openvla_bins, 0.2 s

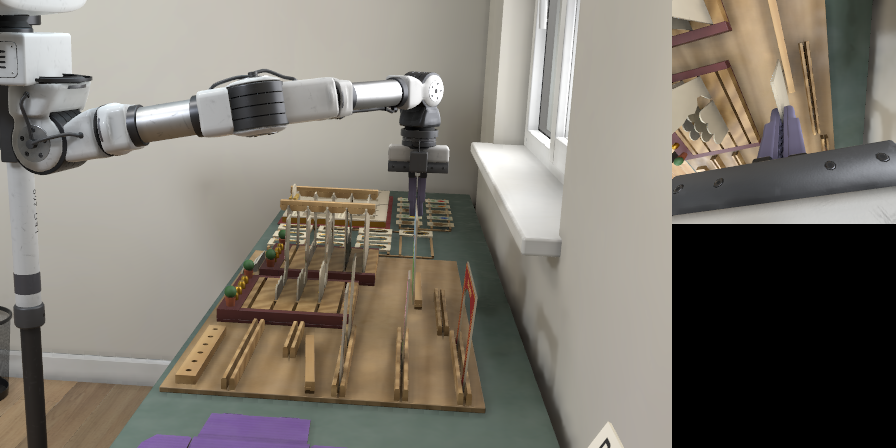R 151 -28 1676, -2 98 20, 100 4 -7, 2. Base. Camera 526, 3 -98 -22

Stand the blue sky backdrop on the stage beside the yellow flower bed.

89 127 133 125 128 128 1 128 128 128
